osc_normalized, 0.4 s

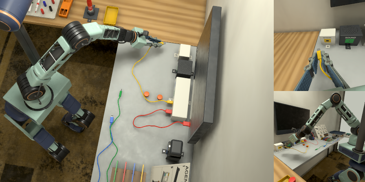R 348 630 105, 54 57 -61, 72 -69 0, 14. Base. Camera 735 -241 1721, -18 32 -93, 83 56 3

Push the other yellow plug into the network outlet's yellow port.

[0.218, 0.080, -0.156, 0.002, 0.003, -0.425, 1.00, 0.000, 0.000, 0.000]
